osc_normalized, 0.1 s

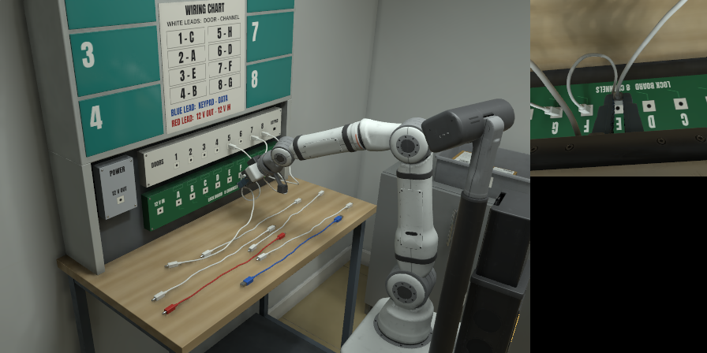R 629 13 117, 73 -5 -68, 7 100 -1, 11. Base. Camera -236 1134 774, 52 -75 -41, -81 -58 2

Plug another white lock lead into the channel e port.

[0.012, -0.003, -0.001, 0.000, 0.000, 0.000, 1.00, 0.000, 0.000, 0.000]
